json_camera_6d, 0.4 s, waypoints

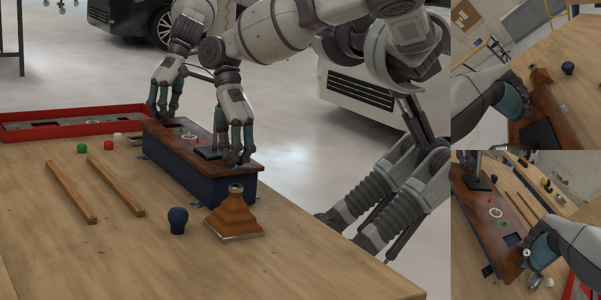R -169 -106 1847, -6 95 31, -52 24 -82, 20, tips 21 35 153, 30 76 155, 5 76 154. L 13 16 1512, -7 95 31, -50 -30 81, 18, tips 22 -38 153, 30 -77 154, 6 -76 154. Base. Camera 606, 6 -95 -31
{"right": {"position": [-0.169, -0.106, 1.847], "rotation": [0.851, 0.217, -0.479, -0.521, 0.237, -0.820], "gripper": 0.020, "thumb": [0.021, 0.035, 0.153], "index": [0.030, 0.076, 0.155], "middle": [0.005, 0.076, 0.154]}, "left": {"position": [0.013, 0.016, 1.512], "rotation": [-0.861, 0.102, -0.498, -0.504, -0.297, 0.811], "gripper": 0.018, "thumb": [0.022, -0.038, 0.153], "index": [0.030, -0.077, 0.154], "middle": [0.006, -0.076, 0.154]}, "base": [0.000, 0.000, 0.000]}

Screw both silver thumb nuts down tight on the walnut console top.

{"right": {"position": [-0.171, -0.106, 1.847], "rotation": [0.410, 0.308, -0.858, -0.910, 0.075, -0.408], "gripper": 0.001, "thumb": [0.023, 0.061, 0.145], "index": [0.029, 0.059, 0.149], "middle": [0.006, 0.069, 0.151]}, "left": {"position": [0.013, 0.015, 1.513], "rotation": [-0.996, -0.084, 0.036, 0.060, -0.300, 0.952], "gripper": 0.000, "thumb": [0.024, -0.061, 0.146], "index": [0.029, -0.065, 0.150], "middle": [0.006, -0.069, 0.151]}, "base": [0.000, 0.000, 0.000]}
